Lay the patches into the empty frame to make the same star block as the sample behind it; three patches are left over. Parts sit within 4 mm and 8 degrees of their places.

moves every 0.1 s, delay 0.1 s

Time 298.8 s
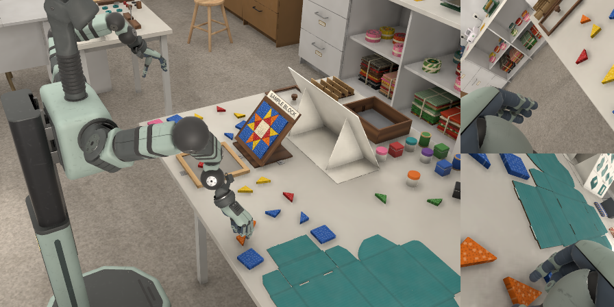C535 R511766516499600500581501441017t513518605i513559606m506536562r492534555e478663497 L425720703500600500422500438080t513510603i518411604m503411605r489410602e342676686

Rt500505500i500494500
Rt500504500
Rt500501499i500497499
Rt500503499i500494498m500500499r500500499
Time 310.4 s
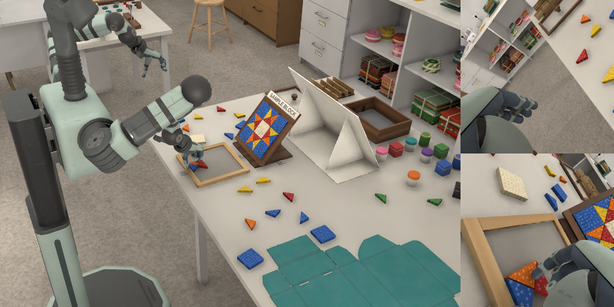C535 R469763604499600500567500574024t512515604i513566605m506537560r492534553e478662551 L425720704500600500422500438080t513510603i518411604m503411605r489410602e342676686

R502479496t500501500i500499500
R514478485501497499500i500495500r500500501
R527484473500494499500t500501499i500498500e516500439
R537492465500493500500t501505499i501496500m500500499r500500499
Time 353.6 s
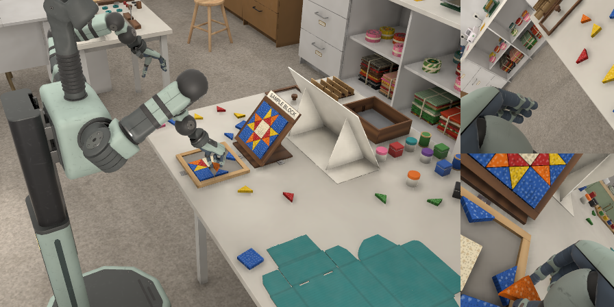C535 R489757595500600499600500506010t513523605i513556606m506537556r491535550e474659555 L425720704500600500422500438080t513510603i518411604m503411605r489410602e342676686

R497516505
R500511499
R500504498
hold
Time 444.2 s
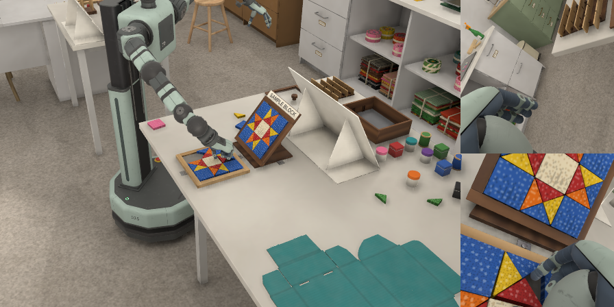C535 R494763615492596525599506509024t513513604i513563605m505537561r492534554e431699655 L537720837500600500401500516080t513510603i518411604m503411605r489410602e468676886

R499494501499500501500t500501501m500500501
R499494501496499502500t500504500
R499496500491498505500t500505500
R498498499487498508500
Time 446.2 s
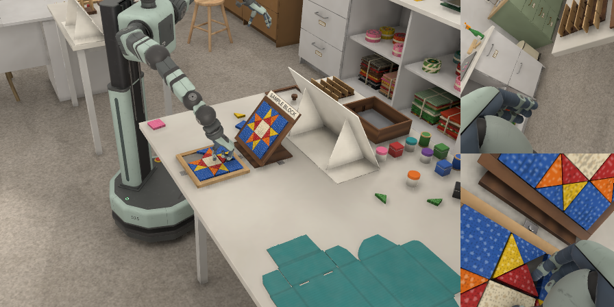C535 R493764612476597498597525508021t513516605i513563605m505537562r492534555e436684658 L537720837500600500401500516080t513510603i518411604m503411605r489410602e468676886

hold
hold
R498502500
R499501500
R499497500i500499501
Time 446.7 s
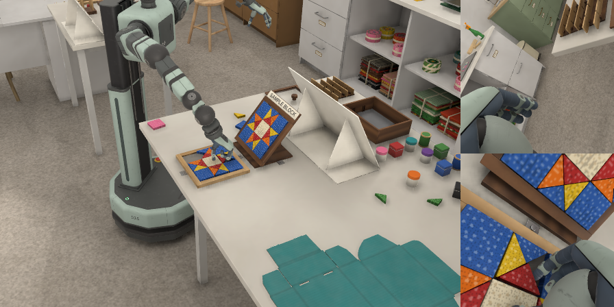C535 R492764613476597498597525508022t513516605i512564605m505537562r492534555e435683658 L537720837500600500401500516080t513510603i518411604m503411605r489410602e468676886

R499490501500500499500
R500480504501500492500e483485494
R500474508501500485500e468480489
R499474510501500483500
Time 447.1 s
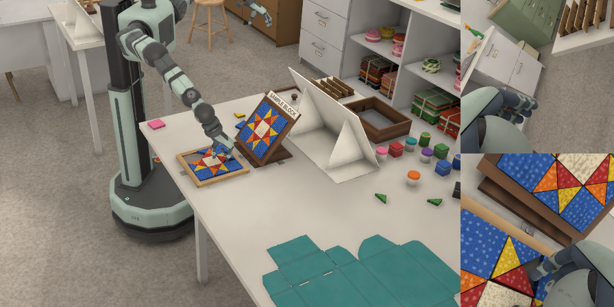C535 R493761613480598499598521508022t513516605i513563606m505537562r492534555e432680657 L537720837500600500401500516080t513510603i518411604m503411605r489410602e468676886

R499478510501500485500
R500488506501500491500
hold
hold
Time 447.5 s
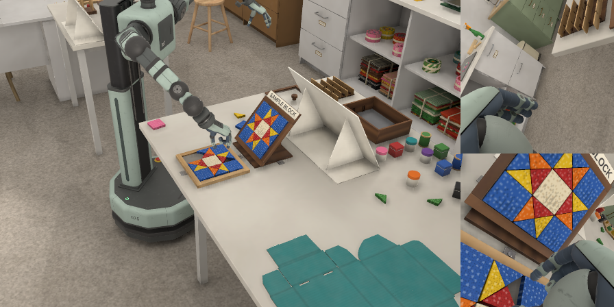C535 R494752616500600500600500508021t513516605i513563606m505537562r492534555e420674654 L537719837500600500401500516080t513510603i518411604m503411605r489410602e468676886

hold
R498507497500500507500
R498516492499500513500
R499523491499500517500
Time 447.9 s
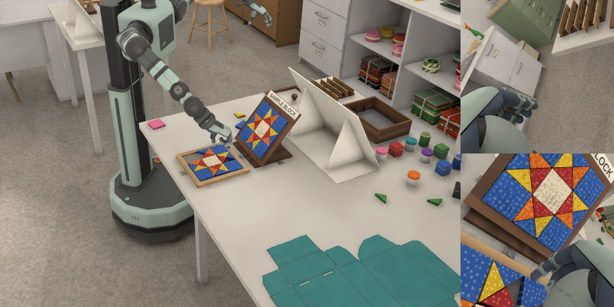C535 R494754616497600500600503508021t513516605i513563606m505537562r492534555e422675654 L537720837500600500401500516080t513510603i518411604m503411605r489410602e468676886

R500524491499500517500
R499520495499500511500
R498514500
R498506501
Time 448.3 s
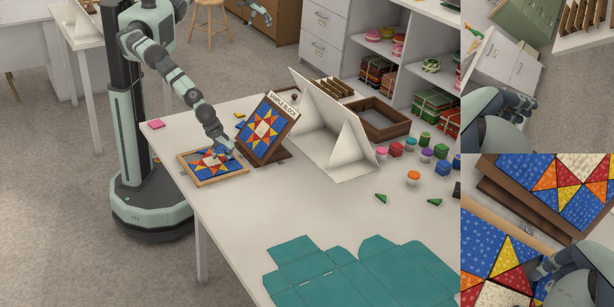C535 R493764612474597499596526508021t513516605i513563606m505537562r492534555e435685658 L538720837500600500401499516080t513510603i518411604m503411605r489410602e468676886

R497503501
R496503501i500501500
R495503502i501501499
R494503502
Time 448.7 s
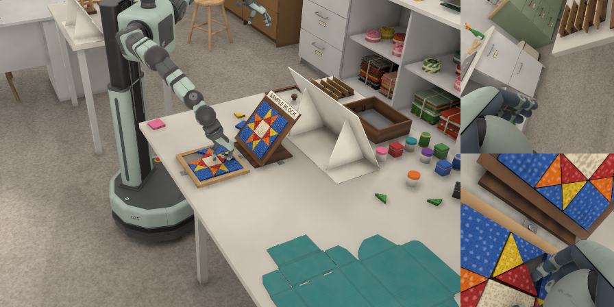C535 R493764612476597498597525508021t513516605i512563606m505537562r492534555e435685658 L537720837500600500401500516080t513510603i518411604m503411605r489410602e468676886

R494503502
hold
hold
Ri500499501
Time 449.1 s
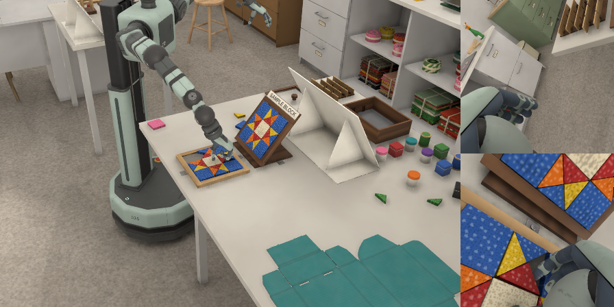C535 R492764612476597498597524508022t513516605i513564605m505537562r492534555e434684658 L537720837500600500401500516080t513510603i518411604m503411605r489410602e468676886

hold
R496502501
R495502500
R494502500i501499500
hold
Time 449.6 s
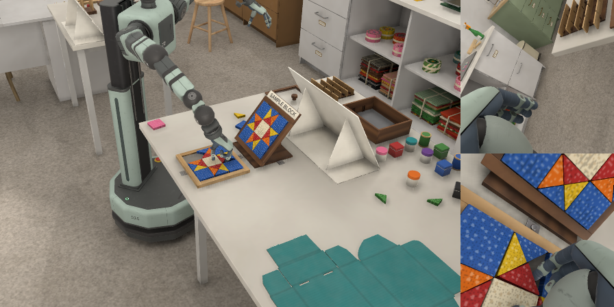C535 R492764613476597499597524508022t513516605i512564605m505537562r492534555e434683658 L537720837500600500401500516080t513510603i518411604m503411605r489410602e468676886

Ri501498500
hold
hold
R498500500i500499500
R498497500
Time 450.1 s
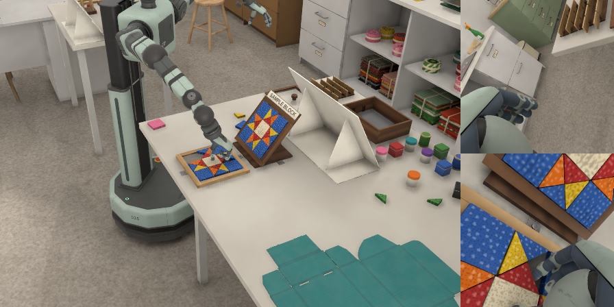C535 R491764612475597499597525508021t513516605i513563605m505537562r492534555e434683657 L537720837500600500401500516080t513510603i518411604m503411605r489410602e468676886

R498488500
R497479503
R493478518500503499500i500501500
R488482533500506499500t500499500
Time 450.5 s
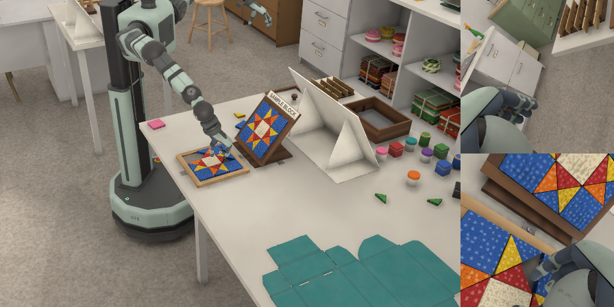C535 R491759613475597499597525508021t513516605i513562605m505537562r492534555e433680658 L537720836500600500401500516080t513510603i518411604m503411605r489410602e468676886

R484488544500508498500i500502500
R482493549500509497500
R484497553500510497500e469477501
R487498554500511497500e475483501
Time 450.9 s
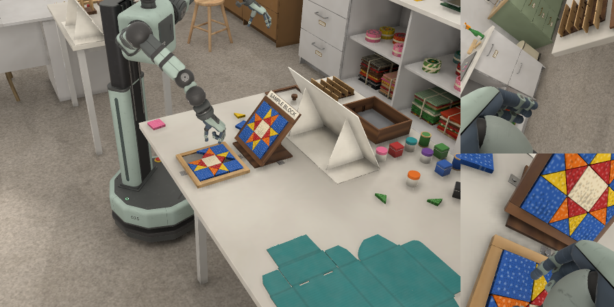C535 R485755632479598502598521495023t513515605i513564605m505537562r492534555e421663659 L537720837500600500401500516080t513510603i518411604m503411605r489410602e468676886

R493499554499512497500e486486504
R498499555499512497500e498488506
R504499555499512497500
R510499554500512497500
